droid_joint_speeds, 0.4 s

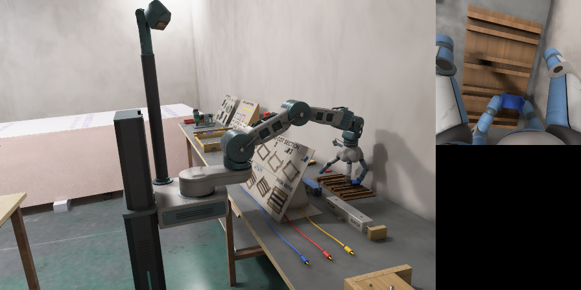R joints 6 -4 59 54 -18 62 53, 765 29 52, 8 15 -99, 78 -62 -3, 150, tips 0 -118 142, 93 0 158, 0 51 158, -32 0 157. Torso joints 573. Base. Camera -131 -1136 597, 24 94 -25, 96 -26 -7

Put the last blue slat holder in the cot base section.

[-0.08, 0.02, -0.29, -0.02, -0.22, 0.28, 0.30, 0.16, 0.000, 0.000, 0.000, 0.000, 0.000, 0.000, 0.000, 0.000, 0.000, 0.000, 0.000, 0.000, 0.000, 0.000, 0.000, 0.000]
